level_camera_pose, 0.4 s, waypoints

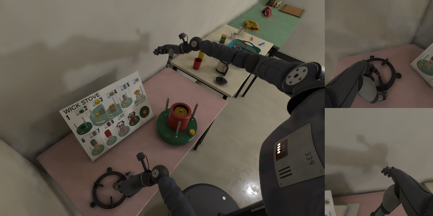R 45 600 860, -61 71 -35, -50 0 86, 96, tips 15 -26 116, 21 119 116, 4 119 117, -13 120 113, -28 116 93. L -109 836 247, -43 79 44, 70 0 71, 33, tips 15 -13 124, 15 -79 125, 6 -44 74, -10 -40 66, -22 -39 60. Camera 1621, 7 77 63, 100 -10 0
R511650465439571465450500586096t500500500i500500500m500500500r500500500l500500500 L473709312457579544570500571033t500500500i500500500m500500500r500500500l500500500

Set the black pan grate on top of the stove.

R511650465440572465450500587096t499500500 L472710312456579543571500571024t500494500i500508500r500500499
